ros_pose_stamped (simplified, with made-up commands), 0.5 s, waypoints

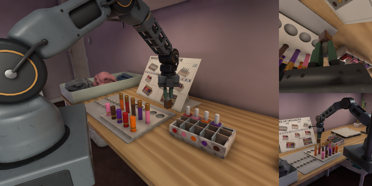R 566 216 107, 0 0 -100, 91 -41 0, 15. Base. Camera 196 -352 358, 34 88 -33, 93 -38 -5
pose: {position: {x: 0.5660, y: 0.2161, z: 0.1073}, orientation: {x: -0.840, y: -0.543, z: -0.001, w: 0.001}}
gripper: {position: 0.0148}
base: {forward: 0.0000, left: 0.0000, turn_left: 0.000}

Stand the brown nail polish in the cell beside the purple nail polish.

pose: {position: {x: 0.5886, y: 0.1350, z: 0.1808}, orientation: {x: -0.804, y: -0.595, z: 0.002, w: 0.002}}
gripper: {position: 0.0000}
